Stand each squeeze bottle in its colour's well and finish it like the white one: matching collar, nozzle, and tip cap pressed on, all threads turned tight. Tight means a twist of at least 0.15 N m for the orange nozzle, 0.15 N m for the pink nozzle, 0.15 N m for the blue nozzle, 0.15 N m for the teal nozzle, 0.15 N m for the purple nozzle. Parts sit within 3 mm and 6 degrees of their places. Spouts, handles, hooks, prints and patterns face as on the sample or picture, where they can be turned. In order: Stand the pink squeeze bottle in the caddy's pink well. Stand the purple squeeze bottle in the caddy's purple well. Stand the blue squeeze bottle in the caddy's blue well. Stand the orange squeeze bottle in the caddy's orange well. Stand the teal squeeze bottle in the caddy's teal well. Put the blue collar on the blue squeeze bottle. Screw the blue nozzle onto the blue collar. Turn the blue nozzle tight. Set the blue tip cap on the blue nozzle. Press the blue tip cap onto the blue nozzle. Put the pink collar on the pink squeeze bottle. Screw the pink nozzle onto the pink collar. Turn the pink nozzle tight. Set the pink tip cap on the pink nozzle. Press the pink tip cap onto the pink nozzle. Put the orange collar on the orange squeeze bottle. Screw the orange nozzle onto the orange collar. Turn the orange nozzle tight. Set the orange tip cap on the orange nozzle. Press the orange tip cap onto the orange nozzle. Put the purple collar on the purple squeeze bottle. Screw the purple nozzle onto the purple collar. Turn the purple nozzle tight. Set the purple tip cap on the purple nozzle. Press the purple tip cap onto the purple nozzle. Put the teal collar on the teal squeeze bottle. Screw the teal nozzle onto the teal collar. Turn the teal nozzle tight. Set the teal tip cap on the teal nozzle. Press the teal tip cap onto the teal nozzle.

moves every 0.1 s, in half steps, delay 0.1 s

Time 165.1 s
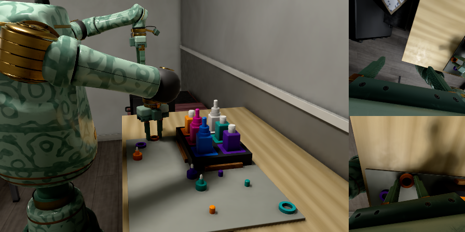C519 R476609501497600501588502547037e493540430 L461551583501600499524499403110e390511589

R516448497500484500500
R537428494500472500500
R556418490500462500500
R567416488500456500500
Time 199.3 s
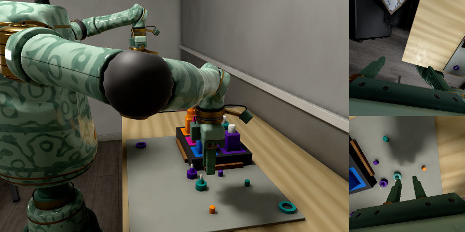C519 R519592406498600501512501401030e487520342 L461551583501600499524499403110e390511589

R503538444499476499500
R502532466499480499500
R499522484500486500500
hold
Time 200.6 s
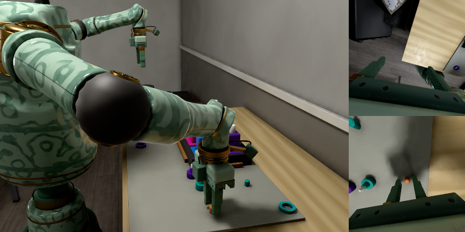C519 R519608393499600501532502405030e481526337 L461551583501600500524499403110e390511589

hold
hold
R499498501500500500470
hold
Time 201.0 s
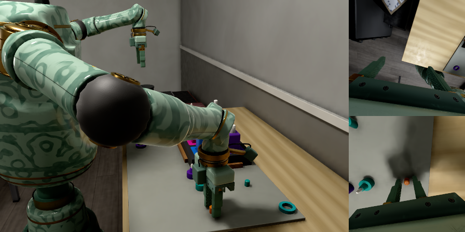C519 R519609393499600501532502405030e481526337 L461551583501600500524499403110e390511589

hold
R500500500
R500496500
R498476507500494500500
R497456521500488500500
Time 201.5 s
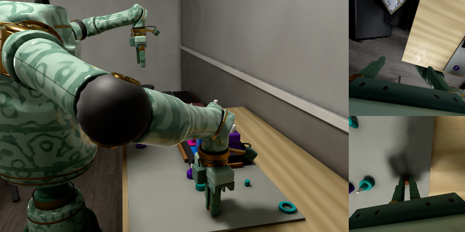C519 R519609393499600501532502405013e481526337 L461551583501600500524499403110e390511589

R497446548499480501500
R496444576499474501500
R496444589499472499500
R496444589500470500500
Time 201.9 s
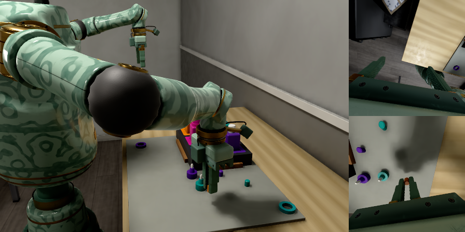C519 R519600400498600501542502409013e485524341 L461551582501600500524499403110e390511589

R495444588500470500500
R495444588500470500500
R494444589500470500500
R494444589501470501500
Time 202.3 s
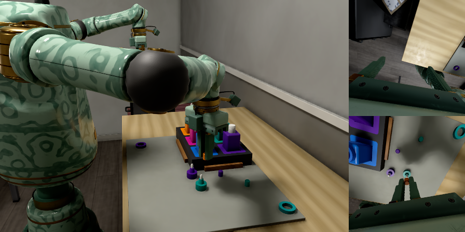C519 R518586422499600500564501423013e495520354 L461551582501600500524499403110e391511589

R494444589501470501500
R494444589501470499500
R495448590501470499500
R495456593500470500500
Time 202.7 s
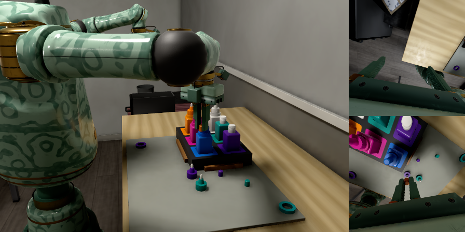C519 R516574441498600500579502439013e503513370 L461551583501600500524499403110e391511589

R494472599500470500500
R493486603501470499500
R493494606501470499500
R494496604501470499500
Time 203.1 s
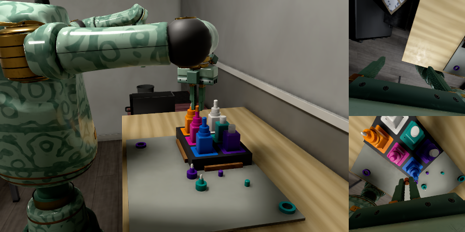C519 R515568463498600500591502459013e506510390 L461551583501600500524499403110e391511589

R494496604501470499500
R494498602501470499500
R495498590501470499500
R494500575501472499500
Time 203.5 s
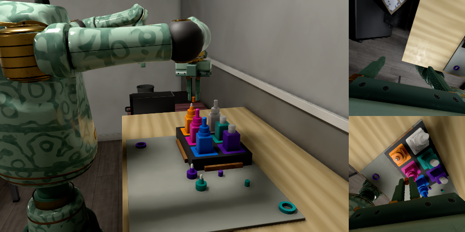C519 R514567482498600500597502478013e504511413 L461551583501600500524499403110e391511589

R497508548501476499500
R500518521501482499500
R503514506501490499500
hold
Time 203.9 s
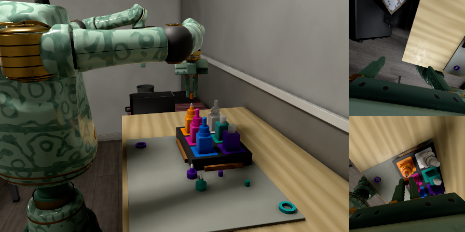C519 R513569497498600501600502499013e500514425 L461551583501600500524499403110e391511589

hold
hold
R499508499
R499518499500500503500
